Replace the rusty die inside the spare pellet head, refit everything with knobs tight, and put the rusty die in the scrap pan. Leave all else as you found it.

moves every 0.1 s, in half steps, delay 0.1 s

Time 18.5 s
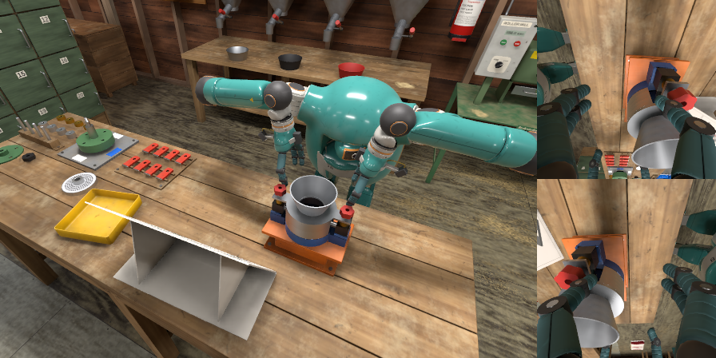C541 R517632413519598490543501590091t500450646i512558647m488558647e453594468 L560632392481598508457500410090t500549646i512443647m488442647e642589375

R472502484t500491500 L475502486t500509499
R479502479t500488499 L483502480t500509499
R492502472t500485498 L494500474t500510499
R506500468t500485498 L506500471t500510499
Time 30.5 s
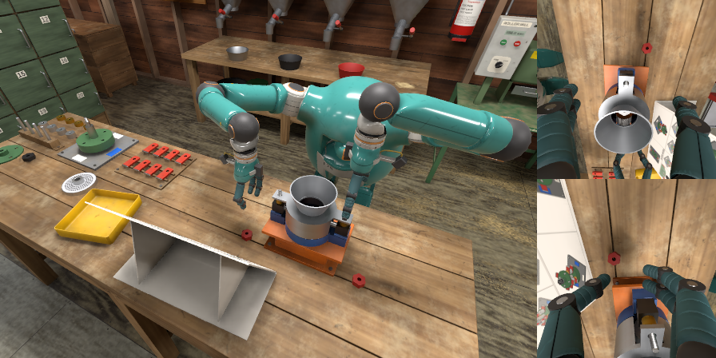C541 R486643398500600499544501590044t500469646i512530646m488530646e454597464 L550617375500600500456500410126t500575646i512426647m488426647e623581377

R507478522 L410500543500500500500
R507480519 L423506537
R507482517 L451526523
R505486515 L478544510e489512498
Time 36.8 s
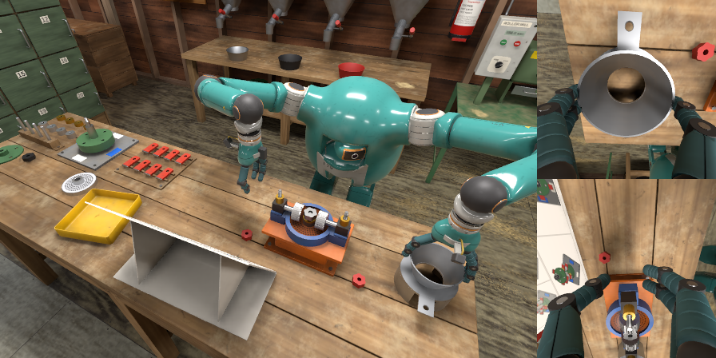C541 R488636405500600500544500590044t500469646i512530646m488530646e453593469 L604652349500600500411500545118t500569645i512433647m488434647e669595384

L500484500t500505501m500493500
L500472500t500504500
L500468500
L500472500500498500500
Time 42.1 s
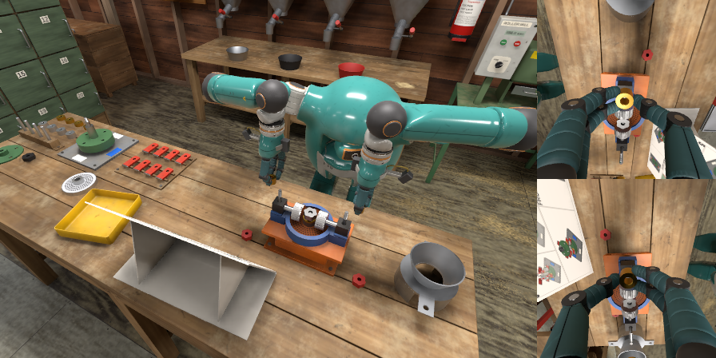C541 R503624398500600500544500590014t500484645i512515647m488516646e461587459 L557625371499600500456500410014t500516645i512484646m488485646e633577379

R457588516 L537588479t500485494e539530492
R482604506 L515604489e518532489
R494608500 L504608495e505536485
R497608500 L503608497
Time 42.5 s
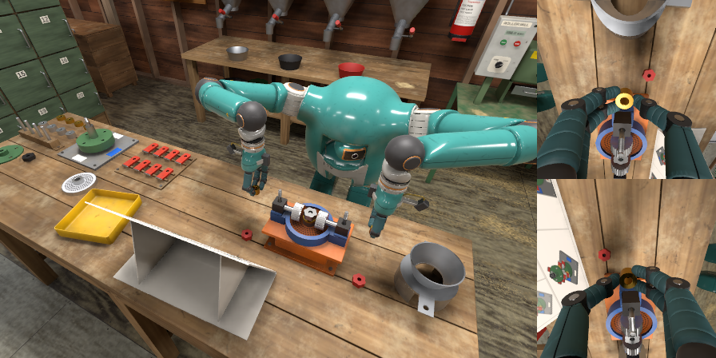C541 R490642403500600500544500590014t500484645i512515647m488516646e453596467 L568643365500600500456500410014t500516645i512484646m488485646e642584377

R498598499500500500500 L498598499
R500590500 L500590500
R500574500e497526497 L500574500
R502560501 L500560500
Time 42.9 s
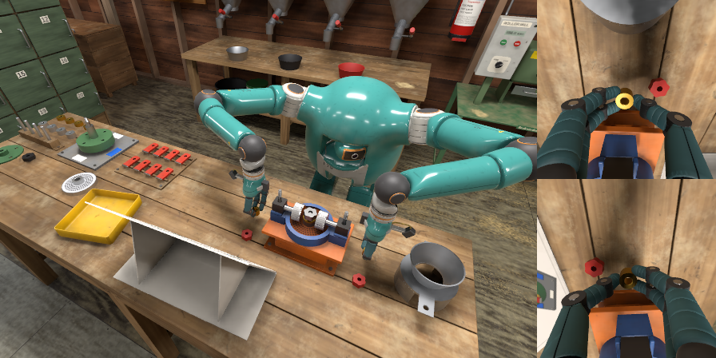C541 R490664403500600500544500590014t500484645i512515647m488516646e451605466 L568665365500600500456500410014t500516645i512484646m488485646e641593373

R500542500 L500542500
R499530502 L500530500
R500514500 L500514500
hold
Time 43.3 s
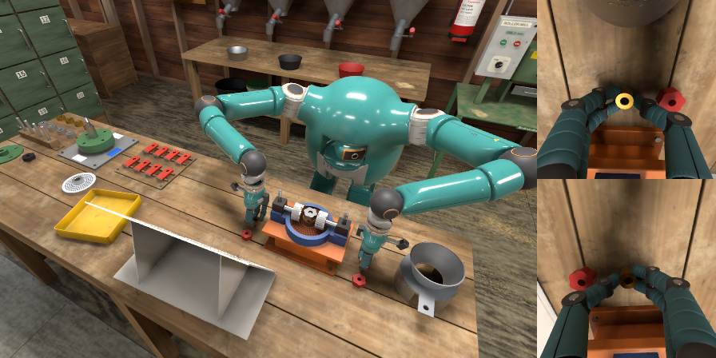C541 R490675403500600500544500590014t500484645i512515647m488516646e451609466 L568675365500600500456500410014t500516645i512484646m488485646e640598372

hold
hold
Rt500508497i500493498m500494498 Lt500492497i500506498m500506498
Rt500501500i500499500m500499500 L500500500500502500500t500499500i500501500m500501500
Rt500498500i500502500m500502500 Lt500501500i500499500m500498500
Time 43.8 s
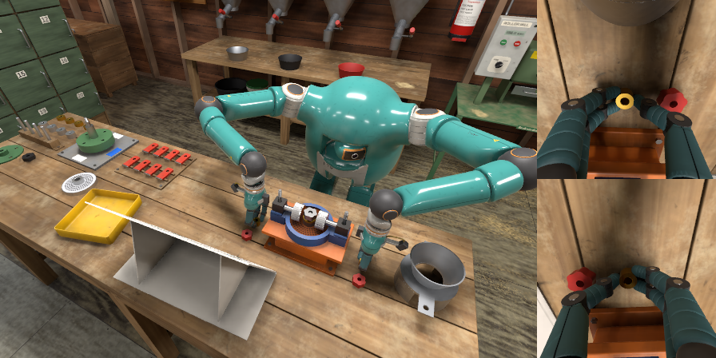C541 R490675403500600500544500590014t500484645i512515647m488516646e451610466 L568676365500600500456500410014t500516645i512484646m488485646e640598372

R500500500500502500500t500498500i500503500m500503500 Lt500503500i500497500m500497500
Rt500497500i500504500m500504500 Lt500503500i500496500m500496500
R500496500500504500500t500492500i500508500m500508500 L500496500500498500500t500508500i500492500m500492500
R500480500501518498500t500488500i500512500m500512500 L500480500502484501500t500512500i500489500m500488500
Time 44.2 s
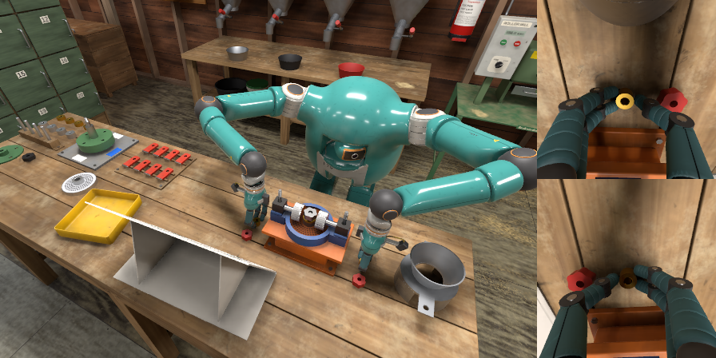C541 R490675403500600500545500589020t500481646i512518647m488519647e451610466 L568676365500600500455500411020t500519645i512481646m488482646e640598372

R500460500501534496500m500509500 L501460498503464500500t500510500i500491500m500490500e502476507
R498442499501550496500 L501442498504448501500i500495500
R497432500501562496500 L500430500506438502500
R500426500502566494500e502462510 L500426500506434502500e508486507
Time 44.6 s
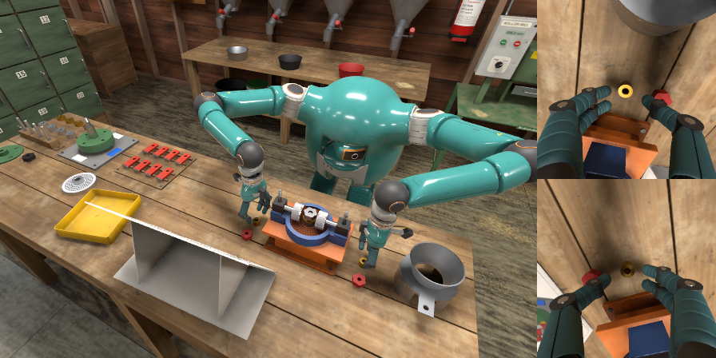C541 R490665403503600500570498571042t500470646i512529647m488529647e451606467 L569666365499600503485502401042t500530646i512471647m488471646e641594373

R502424501502568494500e505460510 L500426500506432502500e509466513
R503426500502568494500e504464511 L502428501507432501500
R502426501502568494500 L499426502506432502500
R503430503502568494500 L499432504507432504500
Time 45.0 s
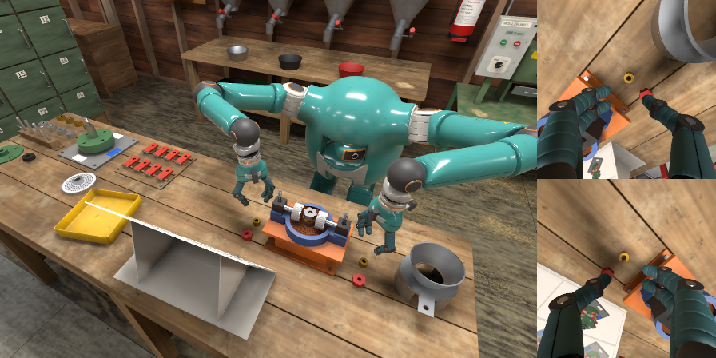C541 R490649403508600499596493527043t500469646i512530647m488529647e451598469 L569649365495600506536507407043t500531646i512471647m488470646e644587376

R504430501502568494500 L498430506507432504500
R508436499502566494500 L496434507507432501500e503468515
R517440496502564494500 L488440508507434501500e497466516
R533446486501550496500 L469446518504448501500
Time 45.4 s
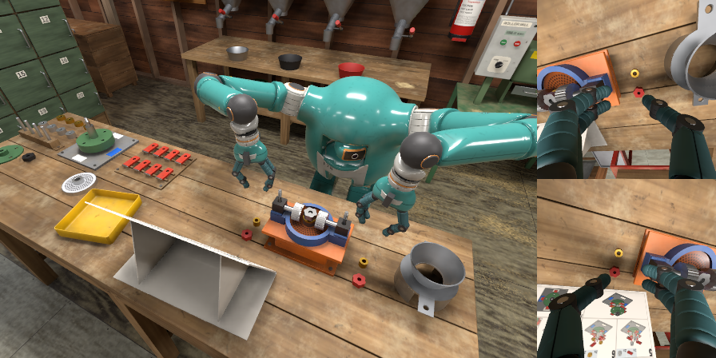C541 R492633403512599496596487476043t500469646i512530647m488529647e452592471 L567634366489599507577512438043t500531646i512471647m488470646e646581380

R552458476501532498500 L451456526503468500500
R568482467501516498500e536476452 L433480535503484500500
R573512465e535492448 L427510535
R547544477e515512468 L451544523
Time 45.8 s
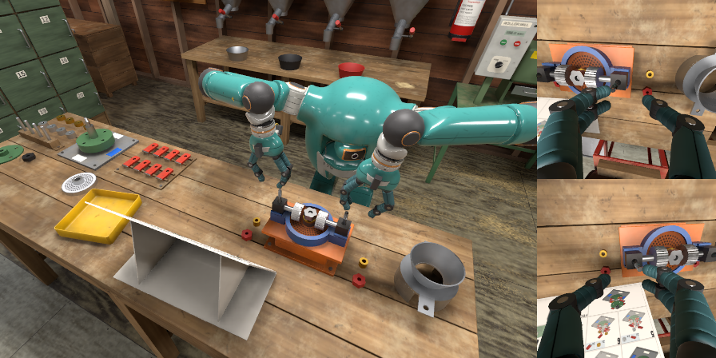C541 R505627397513599494589486456043t500469646i512530647m488529647e458586464 L556627373488599507589514456043t500531646i512471647m488470646e638575381

R514568493 L483568507
R502568501 L499570502
R500558500 L502558501
R500544500 L500544500
